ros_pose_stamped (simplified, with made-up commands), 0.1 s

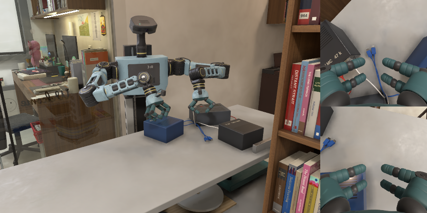R 531 -2 134, 47 23 -85, 53 -85 6, 26, tips 19 -21 109, 19 21 109, -19 21 109, -19 -21 109. L 493 229 124, 41 -1 -91, -35 -92 -15, 30, tips 19 23 109, 19 -23 109, -19 -23 109, -19 23 109. Base. Camera 1623 -283 559, -92 23 -30, 25 97 -2
right_pose: {position: {x: 0.5312, y: -0.0018, z: 0.1339}, orientation: {x: -0.923, y: -0.272, z: -0.267, w: 0.049}}
right_gripper: {position: 0.0261}
right_thumb: {thumb_x: 0.0186, thumb_y: -0.0212, thumb_z: 0.1092}
right_index: {index_x: 0.0186, index_y: 0.0211, index_z: 0.1086}
right_middle: {middle_x: -0.0186, middle_y: 0.0212, middle_z: 0.1090}
right_ring: {ring_x: -0.0186, ring_y: -0.0212, ring_z: 0.1089}
left_pose: {position: {x: 0.4931, y: 0.2288, z: 0.1236}, orientation: {x: -0.959, y: 0.191, z: -0.208, w: 0.038}}
left_gripper: {position: 0.0299}
left_thumb: {thumb_x: 0.0186, thumb_y: 0.0231, thumb_z: 0.1088}
left_index: {index_x: 0.0186, index_y: -0.0230, index_z: 0.1091}
left_middle: {middle_x: -0.0186, middle_y: -0.0228, middle_z: 0.1086}
left_ring: {ring_x: -0.0186, ring_y: 0.0228, ring_z: 0.1088}
base: {forward: 0.0000, left: 0.0000, turn_left: 0.000}

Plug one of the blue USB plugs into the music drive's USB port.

right_pose: {position: {x: 0.5317, y: -0.0018, z: 0.1336}, orientation: {x: -0.923, y: -0.272, z: -0.267, w: 0.049}}
right_gripper: {position: 0.0264}
right_thumb: {thumb_x: 0.0186, thumb_y: -0.0214, thumb_z: 0.1093}
right_index: {index_x: 0.0186, index_y: 0.0210, index_z: 0.1085}
right_middle: {middle_x: -0.0186, middle_y: 0.0218, middle_z: 0.1090}
right_ring: {ring_x: -0.0186, ring_y: -0.0209, ring_z: 0.1087}
left_pose: {position: {x: 0.5222, y: 0.2253, z: 0.1023}, orientation: {x: -0.972, y: 0.189, z: -0.135, w: 0.024}}
left_gripper: {position: 0.0231}
left_thumb: {thumb_x: 0.0186, thumb_y: 0.0191, thumb_z: 0.1068}
left_index: {index_x: 0.0186, index_y: -0.0170, index_z: 0.1060}
left_middle: {middle_x: -0.0186, middle_y: -0.0178, middle_z: 0.1056}
left_ring: {ring_x: -0.0186, ring_y: 0.0169, ring_z: 0.1058}
